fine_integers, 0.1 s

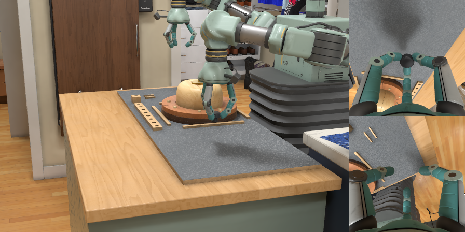R 425 -358 201, 0 0 -100, -86 -51 0, 59, tips 0 -38 139, 33 19 139, -33 19 139. L 515 329 105, 1 1 -100, 70 71 1, 26, tips 0 21 146, 18 -10 146, -18 -10 146. Base. Camera 974 1565 479, -26 -93 -28, -96 27 0
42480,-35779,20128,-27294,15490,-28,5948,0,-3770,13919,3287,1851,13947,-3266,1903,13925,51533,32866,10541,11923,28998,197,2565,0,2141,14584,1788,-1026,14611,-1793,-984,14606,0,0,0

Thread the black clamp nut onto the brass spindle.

42477,-35774,20126,-27294,15489,-32,5935,0,-3753,13876,3276,1833,13947,-3252,1901,13916,50188,26285,12400,8316,30287,54,1077,0,954,14048,117,-82,13704,-207,-158,13775,-3,8,3
